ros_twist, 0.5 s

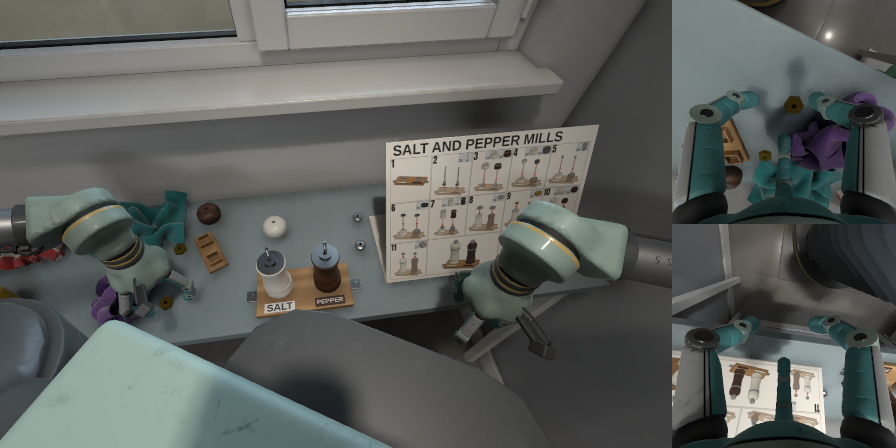R 365 -122 88, 0 0 -100, -15 99 0, 63, tips 0 -40 147, 34 20 147, -34 20 146. L 212 441 45, 0 1 -100, -99 17 1, 65, tips 0 40 147, 35 -20 147, -35 -20 147. Base. Head 21 52. Camera 94 29 611, 57 22 -79, 37 -93 0

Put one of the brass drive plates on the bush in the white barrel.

right_twist: {linear: {x: 0.000, y: 0.000, z: 0.000}, angular: {x: 0.00, y: 0.00, z: 0.00}}
right_gripper: {position: 0.063}
right_thumb: {thumb_x: 0.000, thumb_y: 0.000, thumb_z: 0.000}
right_index: {index_x: 0.000, index_y: 0.000, index_z: 0.000}
right_middle: {middle_x: 0.000, middle_y: 0.000, middle_z: 0.000}
left_twist: {linear: {x: -0.005, y: 0.019, z: -0.015}, angular: {x: -0.03, y: -0.01, z: -0.07}}
left_gripper: {position: 0.064}
left_thumb: {thumb_x: 0.000, thumb_y: 0.000, thumb_z: 0.000}
left_index: {index_x: 0.000, index_y: 0.000, index_z: 0.000}
left_middle: {middle_x: 0.000, middle_y: 0.000, middle_z: 0.000}
cmd_vel: {linear: {x: 0.000, y: 0.000}, angular: {z: 0.000}}
head: {pan: 0.00, tilt: 0.00}
